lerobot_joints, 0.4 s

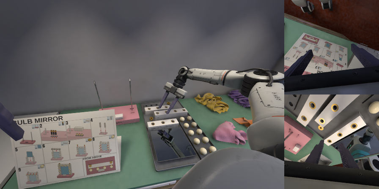R joints 105 77 -118 73 -53 80 69, 442 -460 137, 5 49 -87, -98 -14 -14, 51. L joints 134 34 -105 95 127 -98 59, 413 153 380, 0 0 -100, 0 100 0, 128. Torso joints 398. Base. Head -37 33. Camera 141 -54 567, 67 -50 -55, -60 -80 0
{"right_j1.pos": 105.5, "right_j2.pos": 76.9, "right_j3.pos": -117.6, "right_j4.pos": 73.2, "right_j5.pos": -53.2, "right_j6.pos": 80.1, "right_j7.pos": 69.0, "right_grip.pos": 40, "left_j1.pos": 134.0, "left_j2.pos": 34.0, "left_j3.pos": -104.9, "left_j4.pos": 95.0, "left_j5.pos": 126.7, "left_j6.pos": -98.0, "left_j7.pos": 58.9, "left_grip.pos": 100, "t1.pos": 397.8, "forward.pos": 0.0, "left.pos": 0.0, "turn_left.pos": 0.0, "pan.pos": -37.0, "tilt.pos": 33.0}

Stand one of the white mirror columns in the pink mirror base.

{"right_j1.pos": 101.4, "right_j2.pos": 84.5, "right_j3.pos": -118.3, "right_j4.pos": 77.4, "right_j5.pos": -48.2, "right_j6.pos": 71.4, "right_j7.pos": 77.0, "right_grip.pos": 40, "left_j1.pos": 134.0, "left_j2.pos": 34.0, "left_j3.pos": -104.9, "left_j4.pos": 95.0, "left_j5.pos": 126.7, "left_j6.pos": -98.0, "left_j7.pos": 58.9, "left_grip.pos": 100, "t1.pos": 397.8, "forward.pos": -0.1, "left.pos": 0.0, "turn_left.pos": 0.0, "pan.pos": -36.9, "tilt.pos": 33.1}
